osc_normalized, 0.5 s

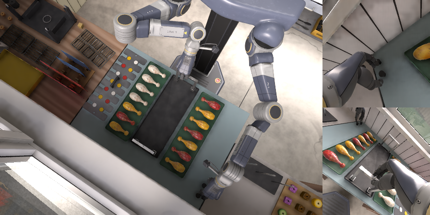R 306 -11 161, -1 4 -100, 99 14 0, 6, tips 17 38 125, 21 60 126, 4 58 125, -10 41 66, -21 39 59. L 733 361 57, 2 0 -100, -100 0 -2, 44, tips 15 -17 124, 24 -76 125, 6 -76 125, -10 -40 66, -21 -39 59. Base. Camera 703 85 1135, -18 -12 -98, -52 85 0

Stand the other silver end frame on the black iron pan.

[-0.001, -0.001, -0.031, 0.000, 0.000, 0.000, 0.99, 0.000, 0.000, 0.000, 0.000, 0.000, 0.000, 0.000, 0.000, 0.000, 0.000, 0.000, 0.000, 0.000, 0.000, 0.000, 0.020, 0.012, -0.037, -0.005, 0.018, -0.004, 0.08, 0.000, 0.000, 0.000, 0.000, 0.000, 0.000, 0.000, 0.000, 0.000, 0.000, 0.000, 0.000, 0.000, 0.000, 0.000, 0.000, 0.000, 0.000]
